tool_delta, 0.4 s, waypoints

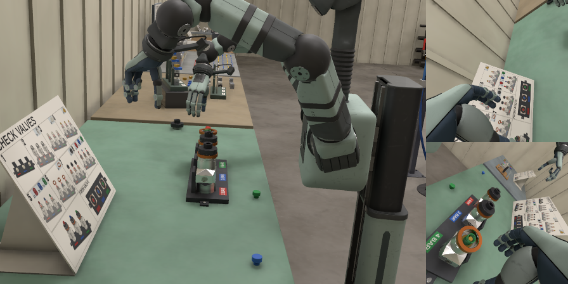R -21 371 1555, 0 100 -1, -26 -1 -96, 61, tips 13 3 104, 18 76 106, 4 76 105, -11 77 102. L -133 232 1045, 1 100 0, 76 -1 -65, 66, tips 13 0 105, 20 -79 106, 5 -78 106, -8 -34 55. Base. Camera 547, 2 29 96, 100 -5 0

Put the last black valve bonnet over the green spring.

R436378525500500554500t500500500i500500500m500500500r500499500 L500500500500500500499t500500500i500500500m500500500r500500500 B500500500
